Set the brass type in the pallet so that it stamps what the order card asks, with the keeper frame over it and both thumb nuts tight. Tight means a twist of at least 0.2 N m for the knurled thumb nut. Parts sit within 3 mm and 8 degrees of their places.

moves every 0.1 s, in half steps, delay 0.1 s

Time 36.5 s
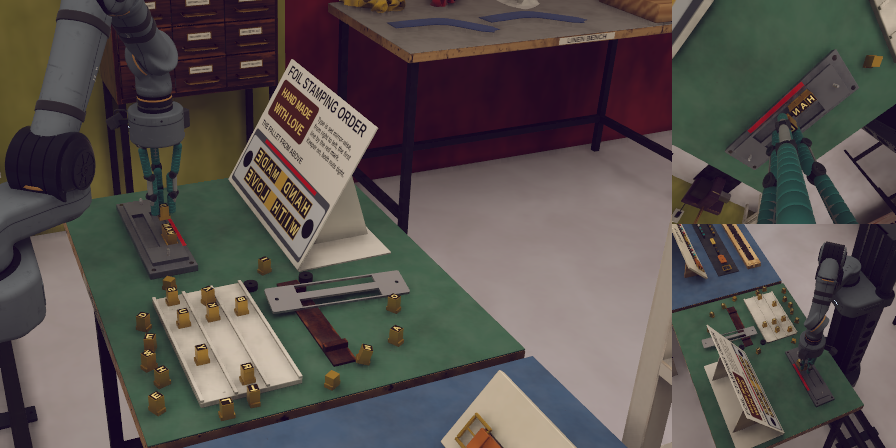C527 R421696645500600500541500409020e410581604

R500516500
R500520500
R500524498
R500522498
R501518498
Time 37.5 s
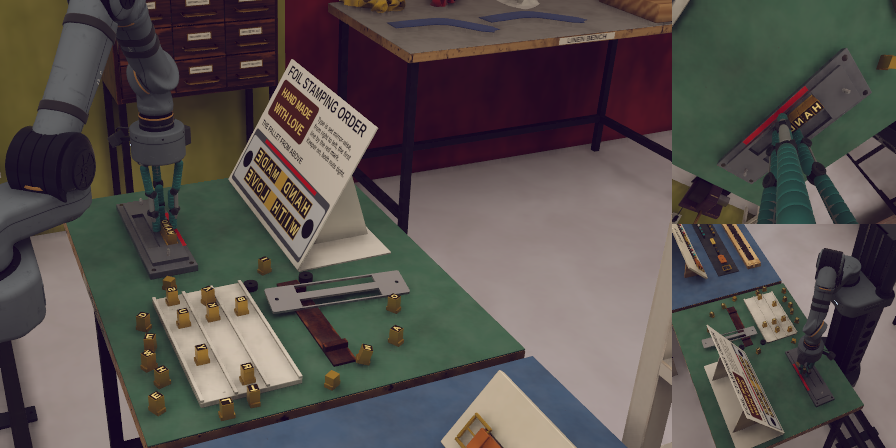C527 R421704644500600500541500409020e412585609

R500502498500500500515
R500502498500500500505
hold
hold
R500498502
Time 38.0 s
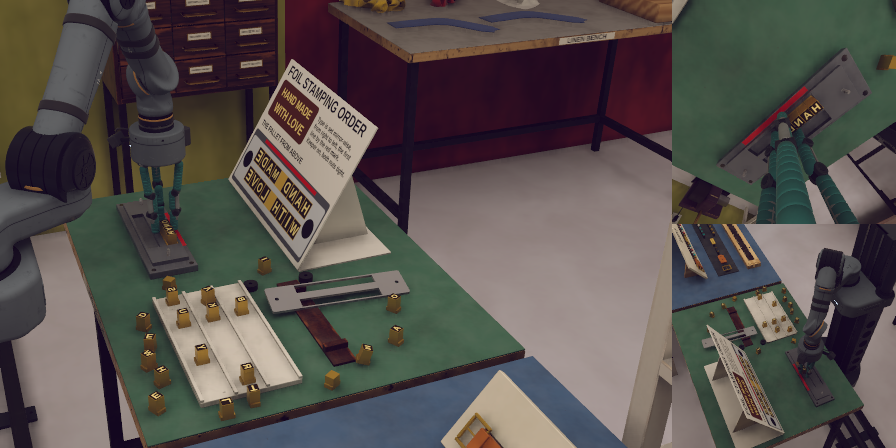C527 R421705644500600500541500409025e412585609

R500490502
R500480500
R501468496
R502462491500504500500
R507472471500516500500
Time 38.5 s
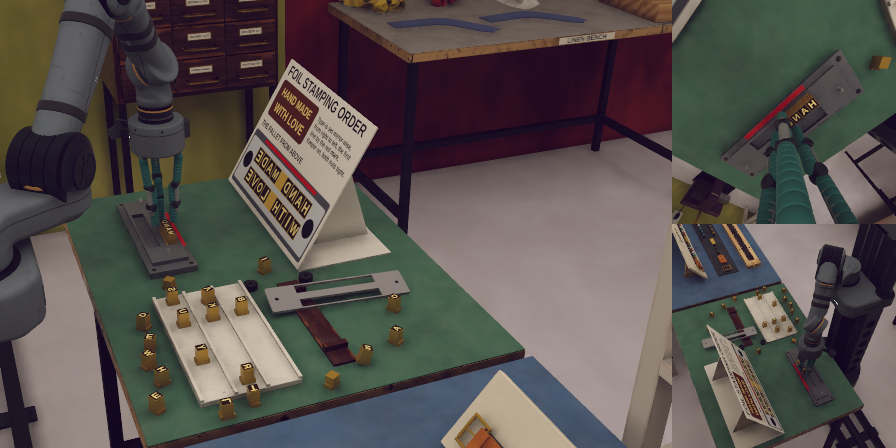C527 R421699644500600501540500409025e411583606

R515490447498528500500
R523498418498540500500
R527500396500552500510
R529498385500558500500
R529498385498558500500
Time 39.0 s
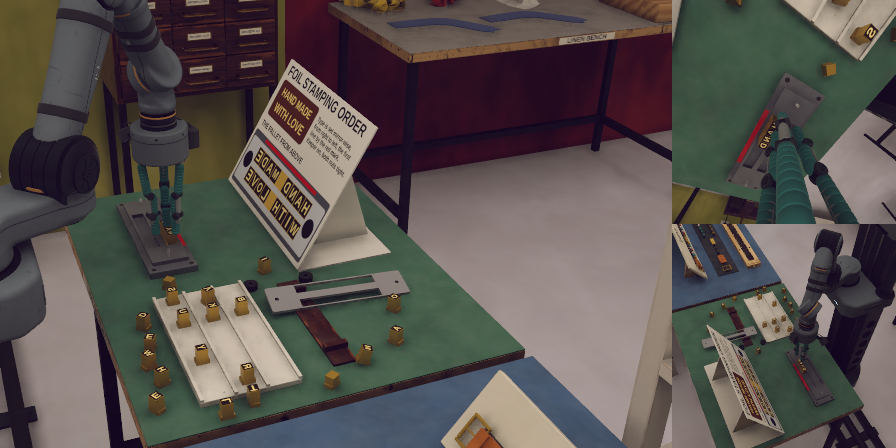C527 R426697627500600501512501401025e414576594

R526504397498552500500
R521510412498544500500
R514514443498528500500e526500471
R507518471498514500500e527508485
R503514489e517506496
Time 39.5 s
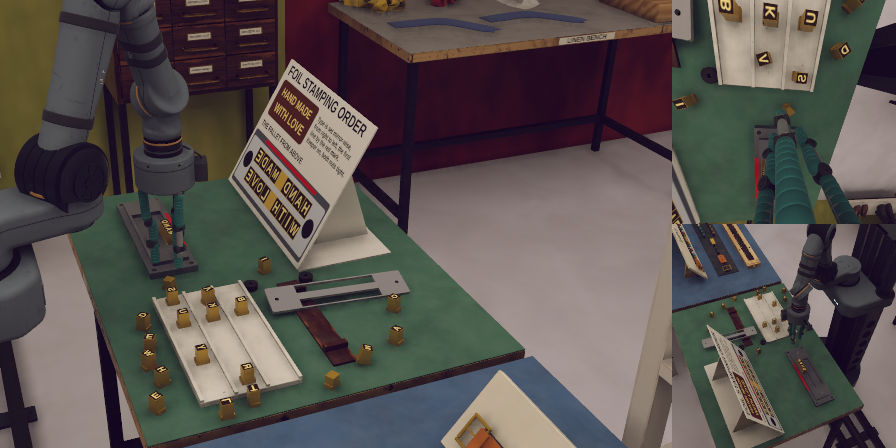C527 R432699602500600501468501405035e419573579

Re506504499
hold
hold
R500504498500502500500
R500512498500504500500
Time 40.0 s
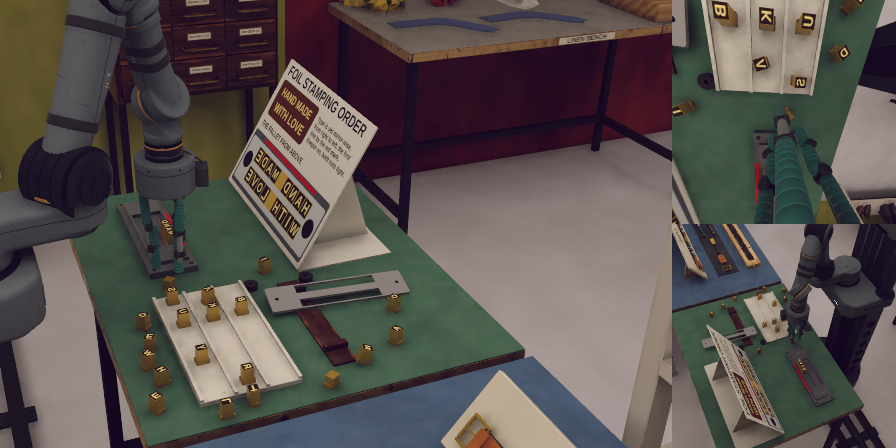C527 R433700601500600500467500406035e422574579

R498526499500504500500
R498536499500504500493e519522528
R500530498e517520520
R502516500500500500485e511514510
R500506500
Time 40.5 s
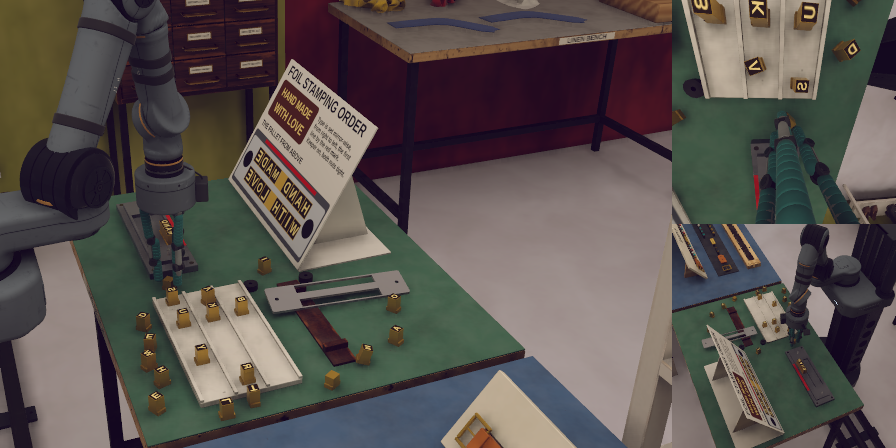C527 R432707600500600500464500407029e425578584

hold
hold
R500500502500500500494
R498492507500496500500
R495480520500490500500
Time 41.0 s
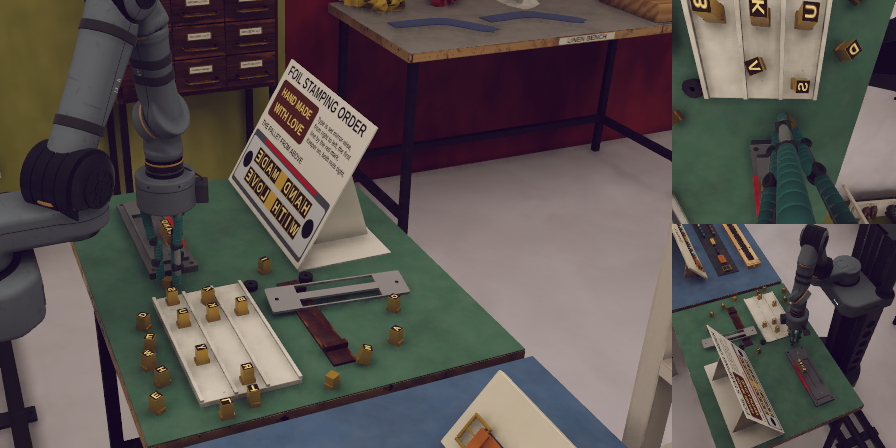C527 R432707601500600500464500407021e425578584

R487458549500478500505e473486482
R480442575500466500500
R473448598500454500500
R471466613500448500500
R470486619500444500500
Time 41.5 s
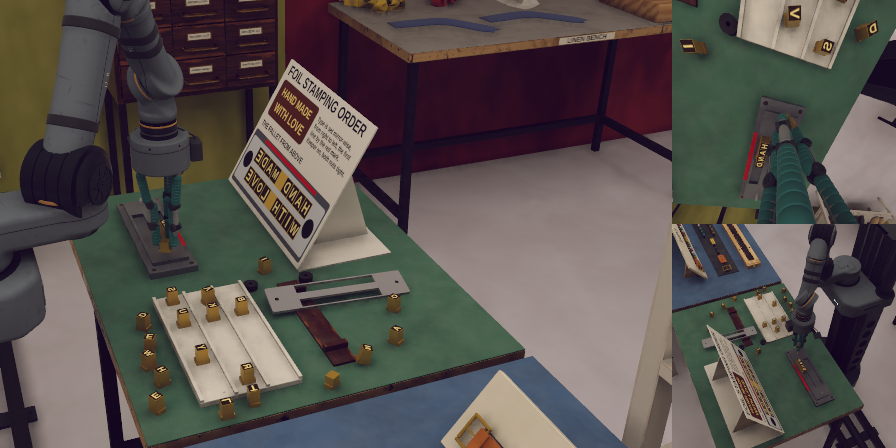C527 R427696618500600500493500400020e418575583

R470496617502446501500
R473500604502452501500
R477502588502458500500
R484506560502472500500
R491508531502486500500
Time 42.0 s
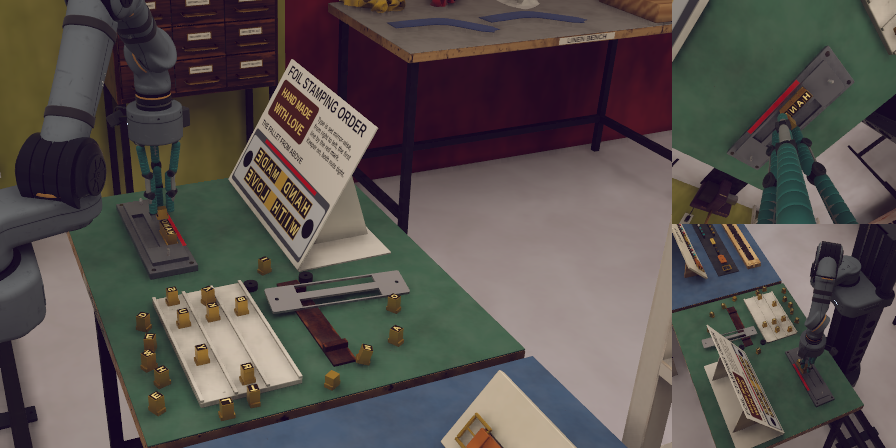C527 R420695646500600499537499407020e413583602

R499504511
hold
hold
hold
R500502500
R500504500500498500500
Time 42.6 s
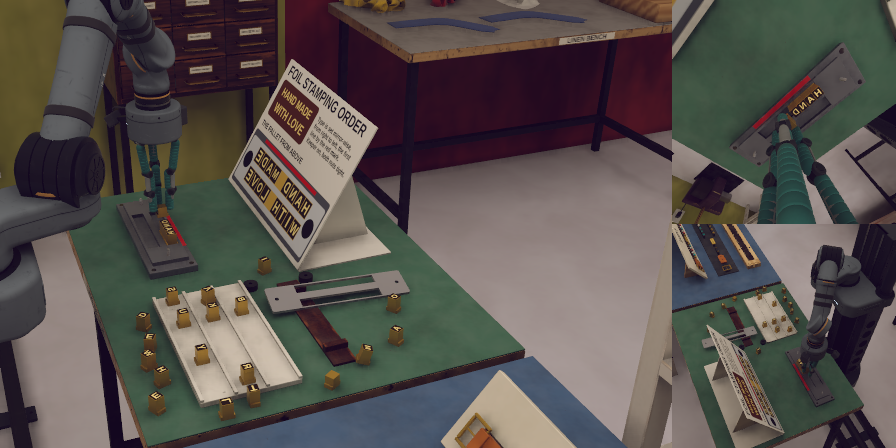C527 R419696648500600500540500409020e412585604

R500512500
R501522498
R501526498
R501522498
R501518498
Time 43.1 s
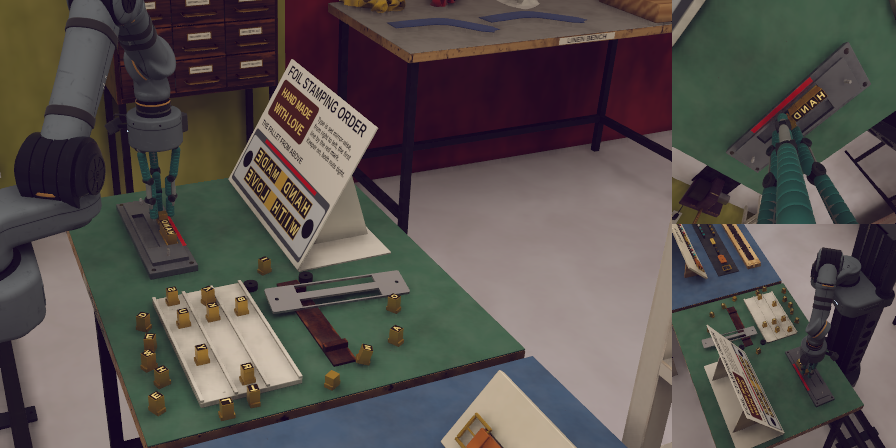C527 R419700648500600499541500409020e413587606

R500514498
R500512498
R501510498
R501506498
hold
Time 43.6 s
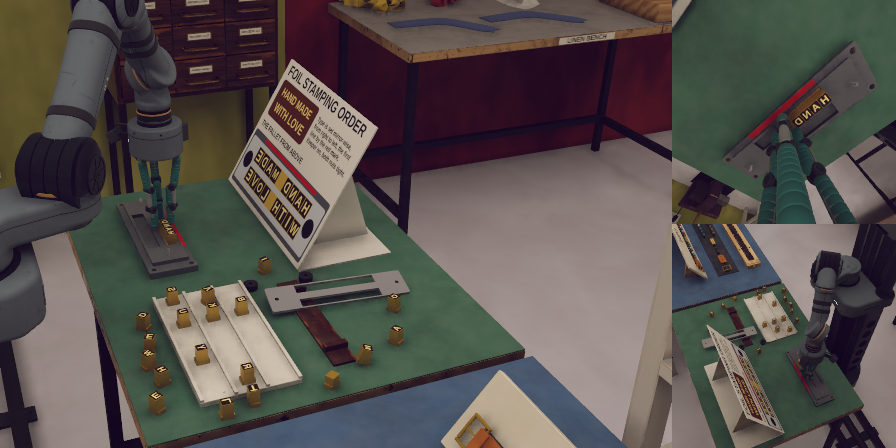C527 R419704648500600500541500409020e413588608

hold
R501502498500500500514
R501502498500500500505
R500502500
hold
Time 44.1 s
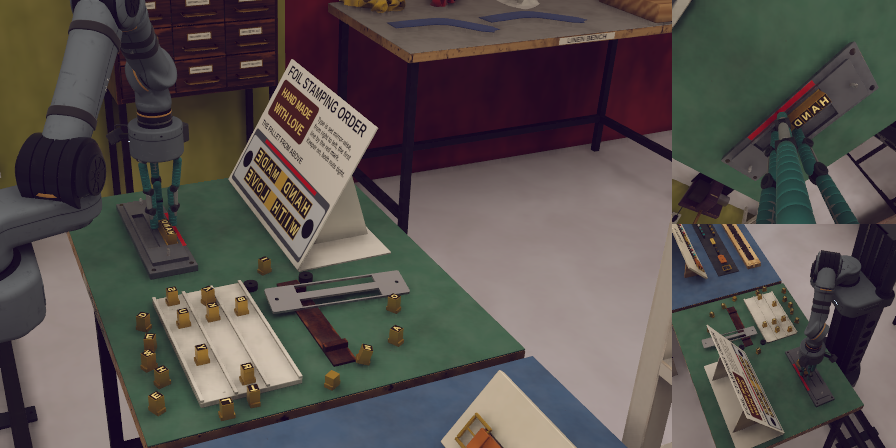C527 R420704647500600500541500409025e413588608

R498494500
R500482500
R501468498
R507456496
R522462480499502502500
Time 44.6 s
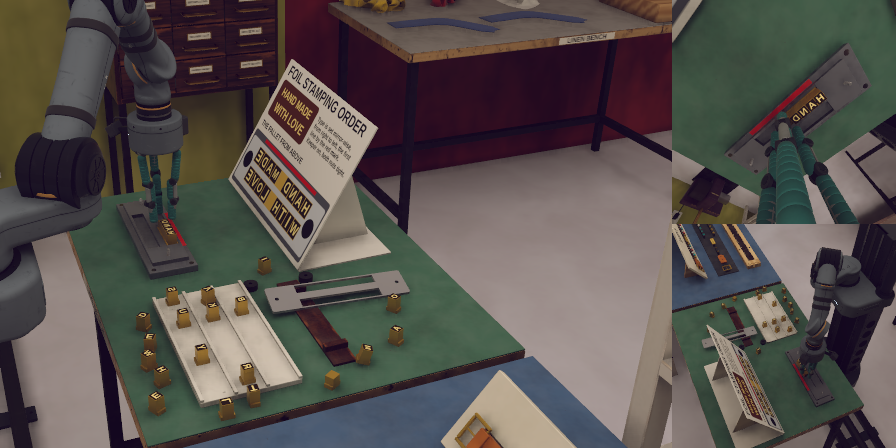C527 R420700647500600500541500409025e413586606

R545480456499506504500
R570496433499508504510
R586500416500508506500
R592500409498510507500
R594500406498510507500
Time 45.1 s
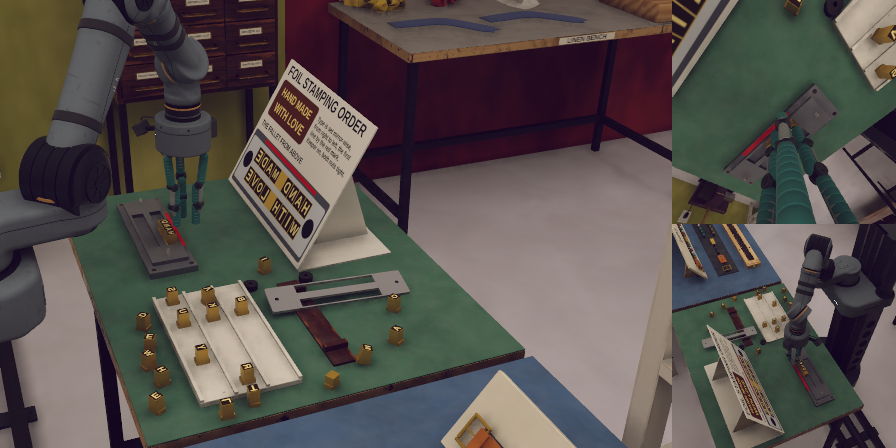C527 R436695631496600500536501407025e422582594

R594500406498510507500
R594500406498510507500
R594500406498510507500
R594502406499510504500
R594502408499508504500
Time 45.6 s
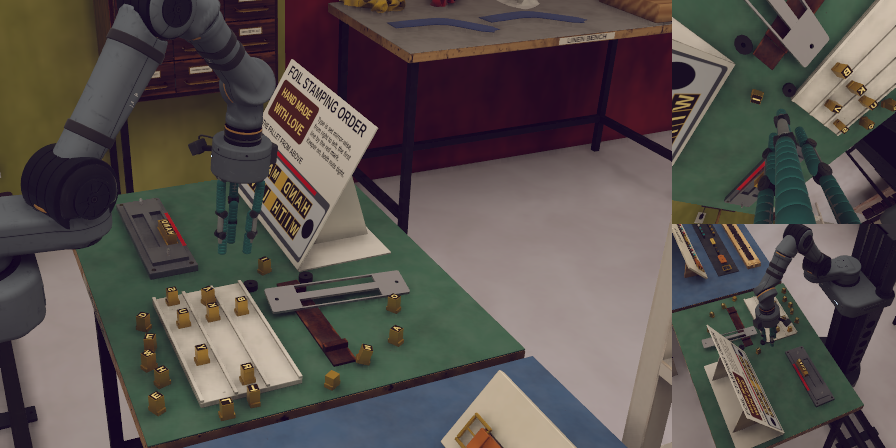C527 R462695606490599499527502404035e440582577

R594500408497508505500
R594500406497510505500
R594500406497510505500
R594500406497510505500
R594502408497510505500
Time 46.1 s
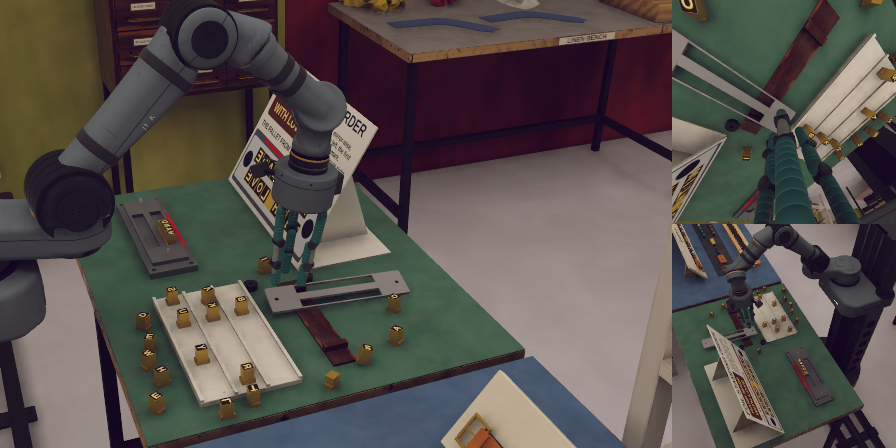C527 R488695581484599499518502402035e456587562

R594502406497510505500
R594502406497510505500
R589506412497508505500
R585514419497508505500
R565520438497506503500
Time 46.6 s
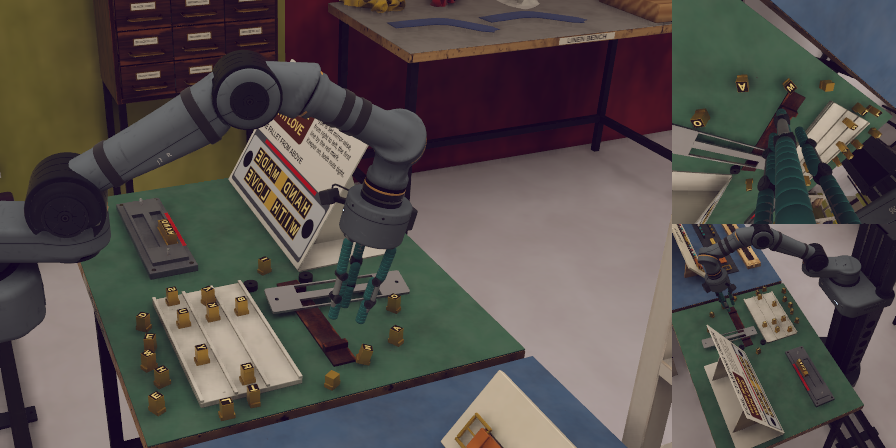C527 R513696557478597498510501400035e474603548

R538526464
R517520485
R508508498500500498500
R504502501
hold
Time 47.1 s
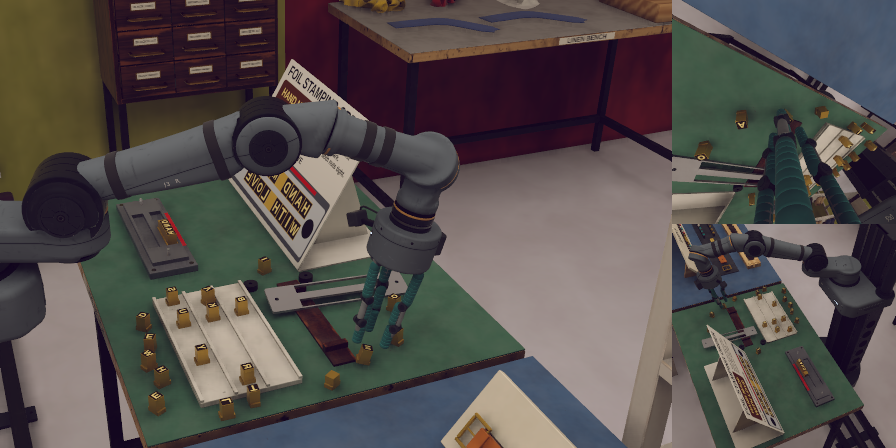C527 R521700550476597498507500400035e481618543

hold
hold
R499504502
R497512503
R492526502500498500500
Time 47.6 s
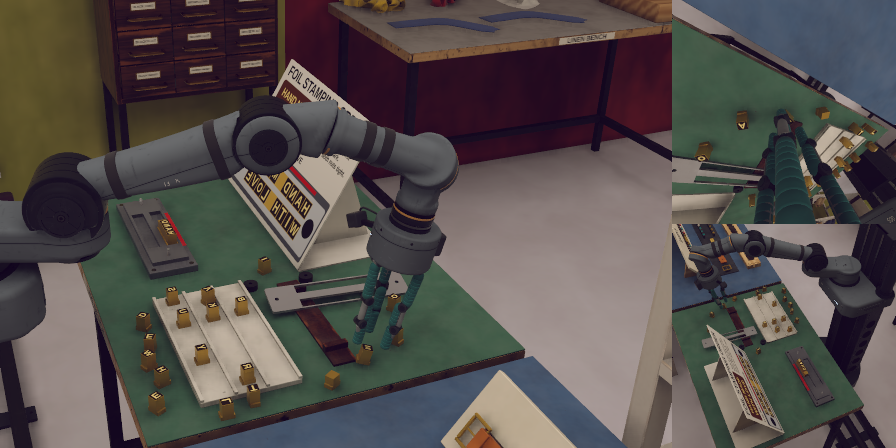C527 R521700550477597498507500400035e481617543

R490534501500498500493
R492528500
R496518501500500500484
hold
hold
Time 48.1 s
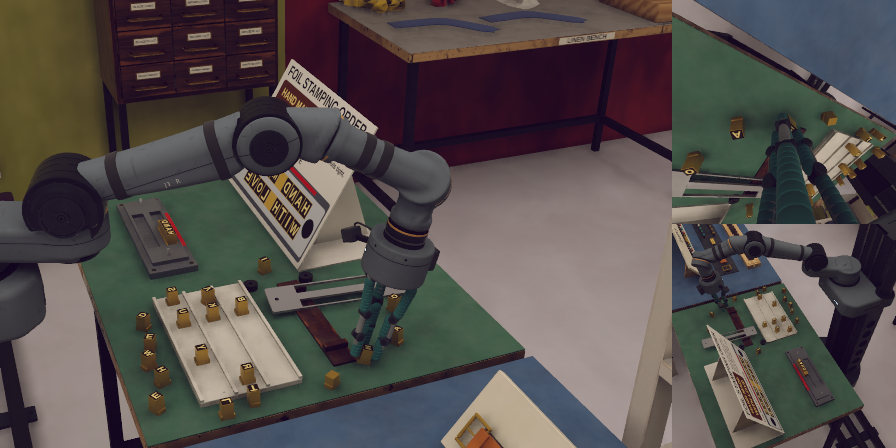C527 R519707550476597498508500400022e481618544

hold
R500500502500500500495
R494490508
R484474518501498498505
R459450543501496498500
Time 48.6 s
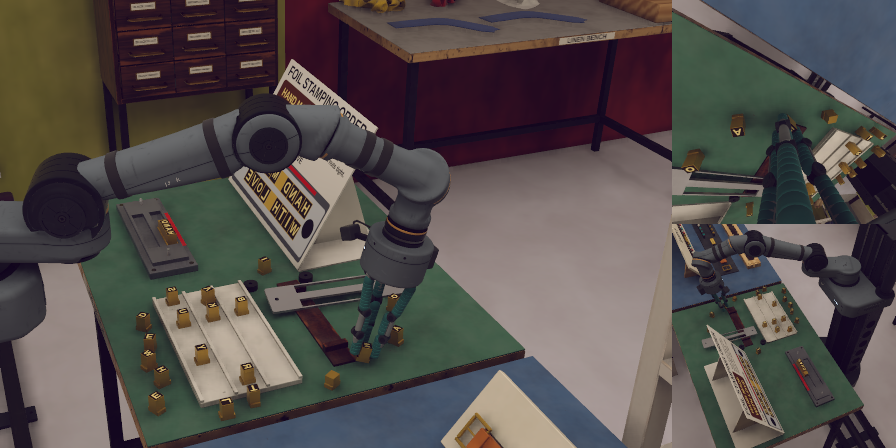C527 R518707551476597498508500400020e481617544

R434434566501494496500
R418448585501492496500
R410470593501490496500
R408488595501490498500e438444547
R407496596501492498500
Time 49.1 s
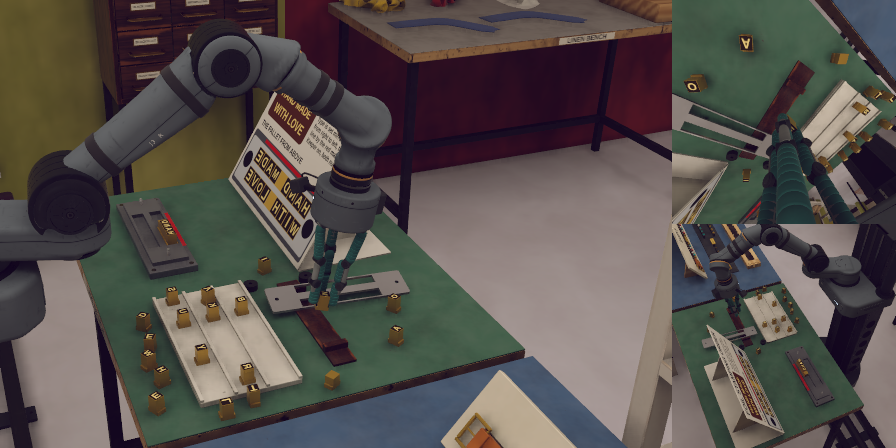C527 R498695571483598498516501401020e466594554

R406500594503492495500
R407500596503492495500
R407498598503492495500
R408498595503490495500
R408498595501490496500
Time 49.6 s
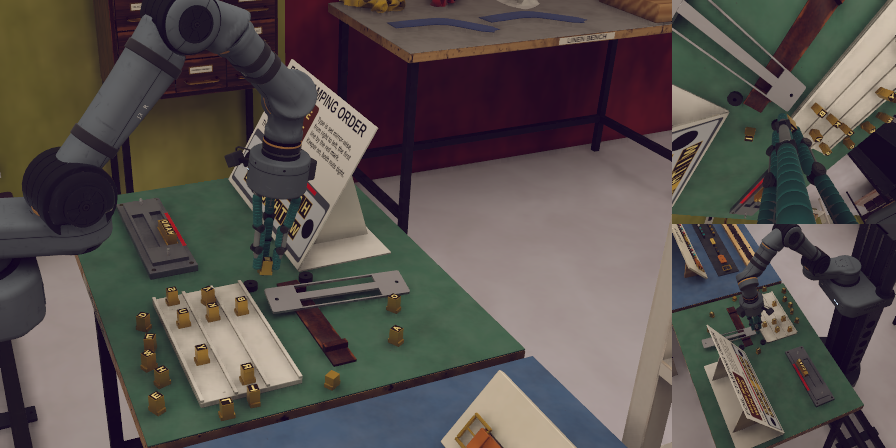C527 R473695597488599499523502403020e449584568

R408498595501492496500
R407500596503492495500
R407500596503490495500
R408500595500490494500
R408500595500492494500
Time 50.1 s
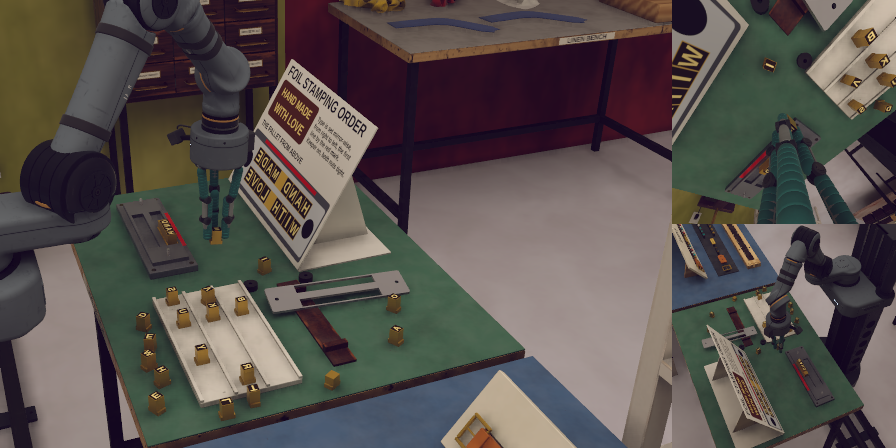C527 R450695620493600499531501405020e433581584

R408500595502492493500
R408500593503490495500
R415500587503492495500
R424500577503492495500
R449504552
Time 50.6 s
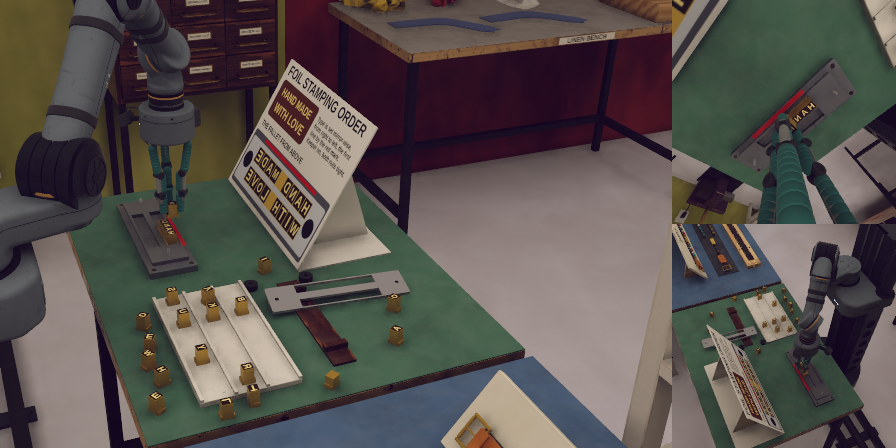C527 R423695647499600499539500408020e416584602

R474508527501498498500
R492506510
hold
hold
hold
